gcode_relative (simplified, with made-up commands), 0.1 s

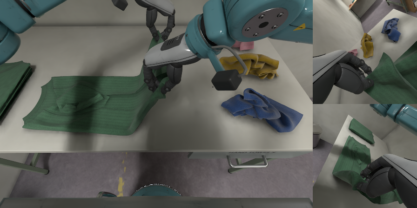R 380 -15 1022, 0 0 -100, 41 91 0, 2, tips 18 42 123, 25 59 125, 5 59 125. L 589 -13 1023, 9 2 -100, -24 97 0, 1, tips 19 -39 124, 29 -54 125, 5 -57 124. Base. Head 0 57. Camera 161 -3 1291, 54 0 -84, 0 -100 0

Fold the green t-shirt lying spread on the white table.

T1 G91 G1 X0.0 Y0.0 Z0.0 A0.0 B0.0 C0.0 S0.0
T2 G91 G1 X0.0 Y0.0 Z0.0 A0.0 B0.0 C0.0 S0.0
M100 (base) 0.0 15.7 0.0
